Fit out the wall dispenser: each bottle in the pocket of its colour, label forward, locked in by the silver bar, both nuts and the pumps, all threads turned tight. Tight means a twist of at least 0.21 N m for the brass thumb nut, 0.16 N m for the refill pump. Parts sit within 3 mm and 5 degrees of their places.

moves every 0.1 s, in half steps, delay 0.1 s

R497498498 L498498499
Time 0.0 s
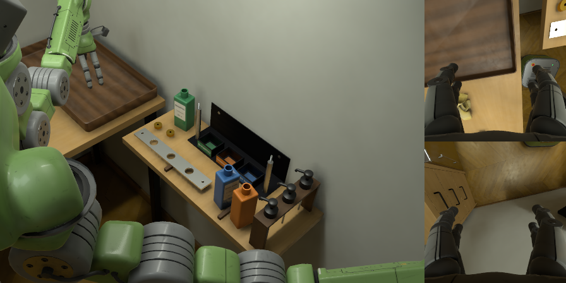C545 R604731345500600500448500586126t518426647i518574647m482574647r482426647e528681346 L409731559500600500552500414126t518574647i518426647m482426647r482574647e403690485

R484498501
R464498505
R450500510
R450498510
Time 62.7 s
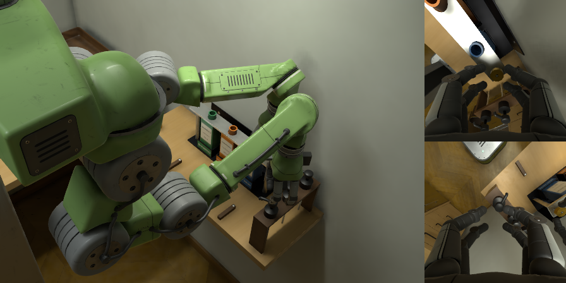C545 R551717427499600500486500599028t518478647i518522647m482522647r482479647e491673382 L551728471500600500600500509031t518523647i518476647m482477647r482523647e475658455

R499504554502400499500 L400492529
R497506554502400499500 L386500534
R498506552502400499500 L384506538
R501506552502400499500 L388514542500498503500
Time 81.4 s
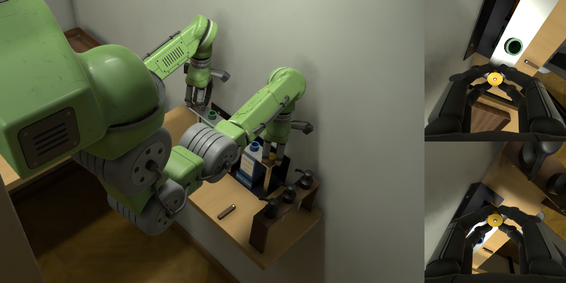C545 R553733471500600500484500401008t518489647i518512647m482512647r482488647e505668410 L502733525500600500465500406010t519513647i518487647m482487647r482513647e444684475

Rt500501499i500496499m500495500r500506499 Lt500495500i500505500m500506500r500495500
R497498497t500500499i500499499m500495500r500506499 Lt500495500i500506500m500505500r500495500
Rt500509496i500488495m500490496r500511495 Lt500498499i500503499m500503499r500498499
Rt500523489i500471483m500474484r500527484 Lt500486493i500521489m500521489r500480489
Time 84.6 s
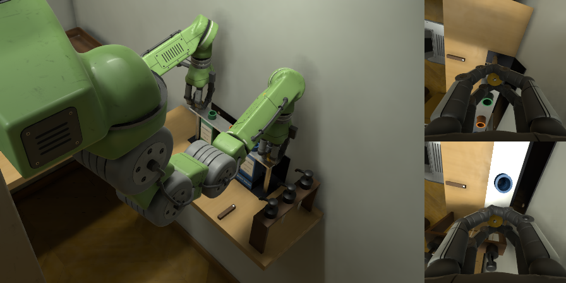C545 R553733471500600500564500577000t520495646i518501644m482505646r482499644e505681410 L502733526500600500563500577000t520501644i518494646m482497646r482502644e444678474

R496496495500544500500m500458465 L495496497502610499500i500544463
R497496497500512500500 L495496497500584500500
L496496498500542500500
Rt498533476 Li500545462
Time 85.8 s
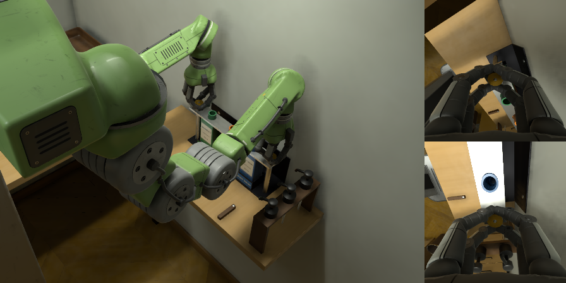C545 R553733471500600500573500569000t519491645i518507644m482507645r482494644e505682410 L502733525500600500592500538000t520507644i518492646m482493645r482505644e443674474

R499500498500392500500t500497500i500506501m500505501r500494501 L499500498500386500500t499504501m500494501r500509502
R499500498500392500500i500501500m500501500r500499500 L499500498498386501500t499501500m500498500r500503501
R499500498500392500500t500501500i500498500r500502500 L500498497500386500500r500499500
R499498498500392500500 L499498498500386500500m500501500
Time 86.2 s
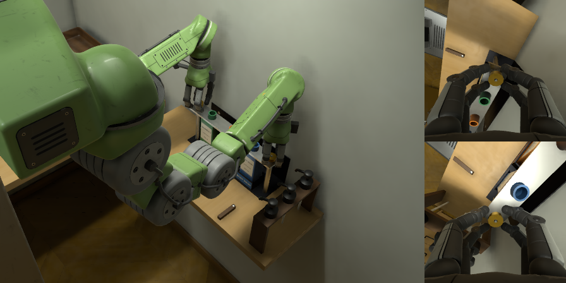C545 R553733471500600500501500600021t519483646i518519647m482518647r482481647e505680410 L501733525500600500533500594018t519517647i518483647m482482647r482519647e443677474

R497498497500392500500m500499500 L497498497499386498500
R497496497500392500500i500499500 L499498498500386500500
R497498497500392500500 L499498498500386500500
R499498498500392500500 L499498498500386500500
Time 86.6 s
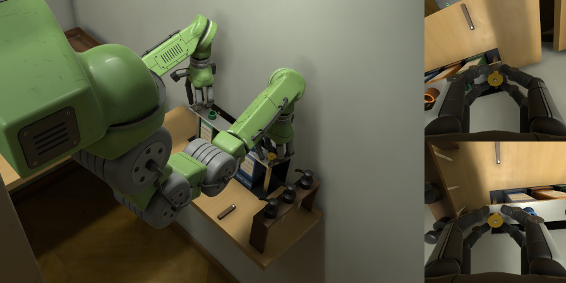C545 R553733471500600500429500570018t518483647i518517647m482517647r482483647e505679410 L502733525500600500451500587018t518517646i518483647m482483647r482518647e444679474

R499498498500392500500 L499498498500386500500
R499498498502392499500 L499498498500388500500
R499498498502392499500 L497498497500386500500
R497498497499392498500 L497498497502386499500
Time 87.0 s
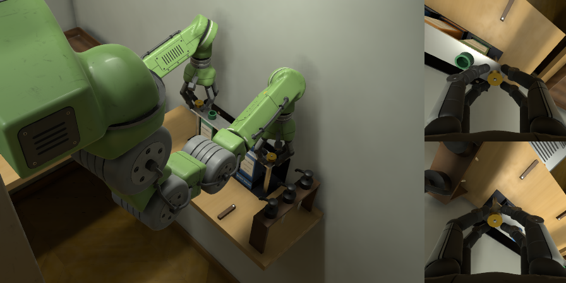C545 R553733471500600500400500498018t518483647i518517647m482517647r482483647e505677410 L502733525500600500402500521018t518517646i518483647m482483647r482517647e444682475

R499498498499390498500 L497498497502386499500
R499498498500390500500 L497498497500386500500
R499498498500392500500 L499498498499386498500
R497498497500392500500 L500498500500386500500
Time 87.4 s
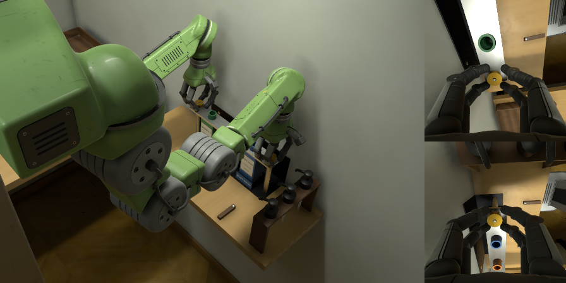C545 R553733471500600500433500426018t518483647i518517647m482517647r482483647e505674410 L502733525500600500420500440018t518517646i518483647m482483647r482517647e444683475

R497498497500416500500 L499498498500412500500
R499498498500458500500 L499496498502456499500
hold
Re503460500 L497498497500500500500
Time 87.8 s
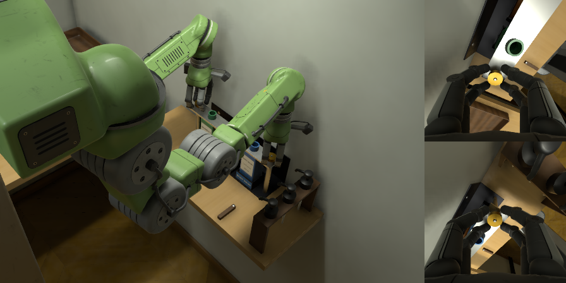C545 R553733471500600500485500401018t518483647i518517647m482517647r482483647e505672410 L502733525500600500469500405018t518517646i518483647m482483647r482517647e444684475

hold
hold
Rt500505500i500495500m500495500r500506500 Lt500495500i500505500m500505500r500495500
hold
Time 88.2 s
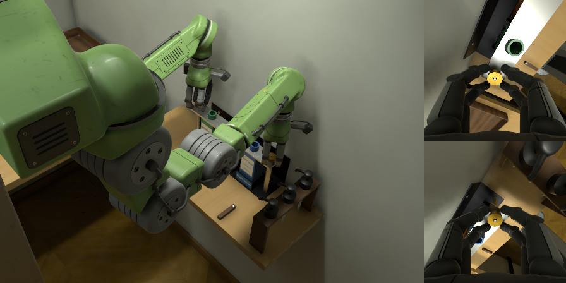C545 R553733471500600500485500401018t518483647i518517647m482517647r482483647e505672410 L502733525500600500469500405018t518517646i518483647m482483647r482517647e444684475

Rt500506500i500495500m500495500r500506500 Li500506500m500505500r500495500
Rt500505500i500495500m500495500r500506500 Lt500495500i500506500m500505500r500495500
Rt500505500i500495500m500495500r500506500 Lt500495500i500506500m500505500r500495500
Rt500505500i500494500m500495500r500506500 Li500501500m500505500r500495500
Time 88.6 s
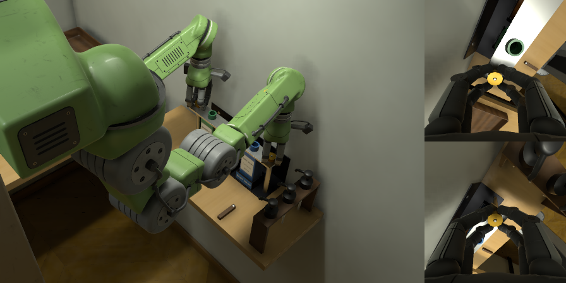C545 R553733471500600500485500401005t519490647i518511647m482511647r482490647e505672410 L502733525500600500469500405006t518510647i518489647m482489647r482511647e444684475

Rt500505500i500494500m500495500r500505500 Lt500495500i500500499m500506500r500494500
Rt500506497i500491496m500492497r500509496 Lt500499499i500503498m500502499r500498499
Rt500518490i500475486m500476486r500526485 Lt500487493i500523489m500519490r500482490
Rt500528482i500462473m500462473r500539472 Lt500477485i500538476m500534476r500468477
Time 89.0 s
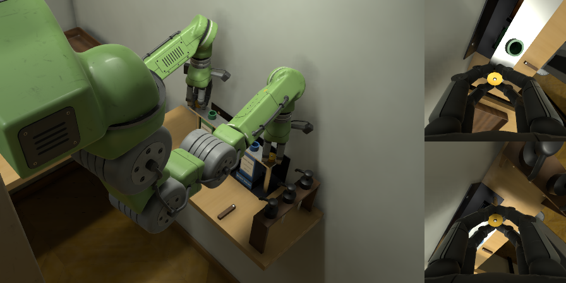C545 R553733471500600500485500401000t519493647i518507647m482507647r482494647e505672410 L502733525500600500469500405002t519508647i518489647m482492647r482507647e444684475

R497498497t500531479i500459468m500458468r500542466 Lt500472482i500540472m500539470r500462471
Rt499525484i500466475m500465475r500535474
R497496497502502499500t499522486i500469479m500469479r500531478 Li500533475m500535473r500468476
L497496497500502500500t499478487i500529480m500532478r500471481
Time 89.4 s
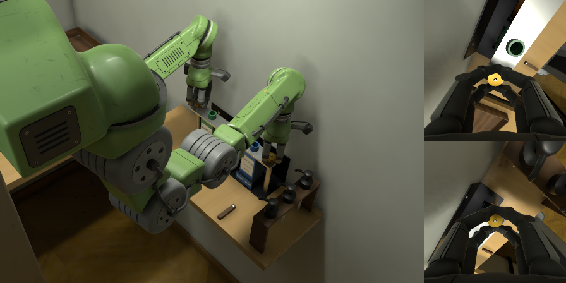C545 R553733471500600500485500401000t520497645i518503645m482504645r482498645e505672410 L502733525500600500469500405000t520504645i518498643m482496645r482502643e444685475

R497496497500506500500 L497496497500506500500t499476484i500533476m500536474r500468477
R497496497500508500500r500532478 L497496497500508500500t499473481i500536471m500539469r500465472
R499496498500516500500t498523486 L497496497500516500500t499471480i500538469m500540467r500463470
R499496498500526500500 L497496497500528500500t499471479m500540466
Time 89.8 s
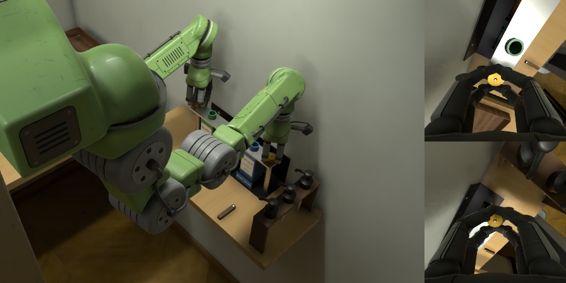C545 R553733471500600500480500402000t520497645i518504645m482504645r482498645e505673409 L502733526500600500464500407000t520504645i518498643m482496645r482502643e444684475

R497496497500552500500 L497496497500550500500t499474482i500535473m500537471r500466474
R497498497500586500500 L497496497500582500500t498471479i500538469m500540466r500463469
R499498498502610499500 L497496497500604500500
R497496497502618499500t498526483i500465474m500465475r500536473 L497496497500610500500
